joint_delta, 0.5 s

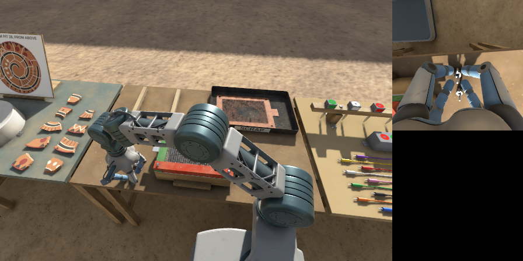R joints 5 -84 48 68 0 64 37, 314 471 28, 0 0 -100, 73 68 0, 30, tips 0 -25 157, 25 0 157, 0 24 158, -24 0 158. Torso joints 521. Base. Head 9 50. Camera 16 175 688, 64 10 -77, 16 -99 0

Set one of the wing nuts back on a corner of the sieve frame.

R502498511505500483501491t500505499i494500499m500493498r507500498
